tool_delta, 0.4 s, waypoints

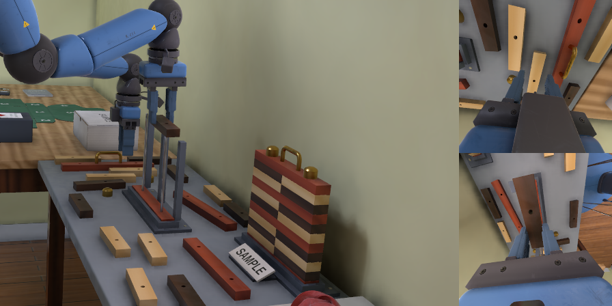R -128 286 1510, 3 100 5, -93 4 -37, 29. L -246 445 1834, 0 100 0, -34 0 94, 44. Base. Camera 520, 2 23 97, 100 -9 0

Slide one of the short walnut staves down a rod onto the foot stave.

R503502584498504500471 L501502522 B500500500
